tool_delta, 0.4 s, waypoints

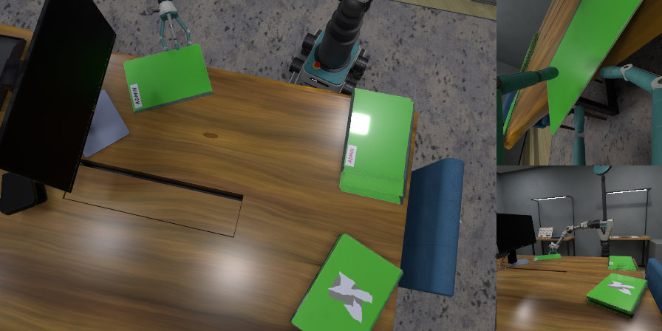R -291 1414 873, 26 29 -92, -8 96 28, 64, tips 0 -39 200, 33 19 200, -33 19 200. Base. Camera 1418, 1 97 25, 100 -1 0

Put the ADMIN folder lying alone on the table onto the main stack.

R500483518498500500501t500500500i500499500m500500500 B500500500
